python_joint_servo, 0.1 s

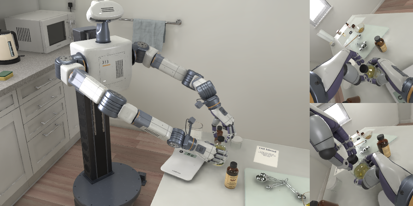R joints 79 -4 -123 49 -36 -15 -142, 715 185 70, 13 90 -43, 99 -14 0, 47, tips 16 15 124, 21 75 125, 4 78 125, -12 80 122, -27 74 109. L joints 67 26 -57 77 35 -82 53, 712 177 143, 0 -1 -100, -97 -24 0, 39, tips 15 -20 124, 24 -74 125, 7 -74 125, -10 -40 66, -21 -39 59. Torso joints 637. Base. Camera 1339 -783 844, -67 60 -44, 66 75 2
right.servo_j([1.377, -0.066, -2.146, 0.849, -0.628, -0.255, -2.477])
right.gripper.move(0.047)
right.move_thumb(0.016, 0.015, 0.124)
right.move_index(0.021, 0.075, 0.125)
right.move_middle(0.004, 0.078, 0.125)
right.move_ring(-0.012, 0.080, 0.122)
right.move_little(-0.027, 0.074, 0.109)
left.servo_j([1.166, 0.457, -1.002, 1.341, 0.602, -1.439, 0.924])
left.gripper.move(0.039)
left.move_thumb(0.015, -0.020, 0.124)
left.move_index(0.024, -0.074, 0.125)
left.move_middle(0.007, -0.074, 0.125)
left.move_ring(-0.010, -0.040, 0.066)
left.move_little(-0.021, -0.039, 0.059)
torso.move(0.637)
base.move(0.000, 0.000, 0.000)

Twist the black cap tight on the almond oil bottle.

right.servo_j([1.370, -0.065, -2.137, 0.844, -0.641, -0.252, -2.473])
right.gripper.move(0.032)
right.move_thumb(0.018, 0.060, 0.108)
right.move_index(0.021, 0.051, 0.119)
right.move_middle(0.005, 0.065, 0.122)
right.move_ring(-0.012, 0.072, 0.121)
right.move_little(-0.027, 0.073, 0.109)
left.servo_j([1.209, 0.320, -1.034, 1.202, 0.447, -1.685, 1.321])
left.move_little(-0.021, -0.040, 0.059)
